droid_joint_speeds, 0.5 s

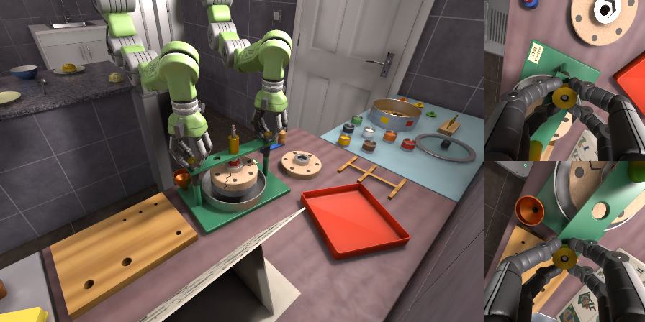R joints 5 3 69 40 58 -144 18, 559 -241 189, 0 0 -100, 83 56 0, 7, tips 19 -10 146, 18 12 146, -18 10 145, -18 -10 145. L joints -19 23 45 43 123 143 -20, 588 21 189, 0 0 -100, 95 30 0, 7, tips 18 12 146, 18 -10 145, -18 -12 145, -18 11 145. Torso joints 816. Base. Camera 1055 -492 590, -61 53 -59, 65 76 1

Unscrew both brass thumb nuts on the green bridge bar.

[0.00, 0.07, -0.22, 0.23, 0.14, -0.17, -1.93, 1.00, 0.000, 0.000, 0.000, 0.000, 0.000, 0.000, 0.000, 0.000, 0.000, 0.000, 0.000, 0.000, 0.00, 0.11, -0.33, 0.30, -0.14, 0.18, 1.90, 1.00, 0.000, 0.000, 0.000, 0.000, 0.000, 0.000, 0.000, 0.000, 0.000, 0.000, 0.000, 0.000, 0.004, 0.000, 0.000, 0.000]
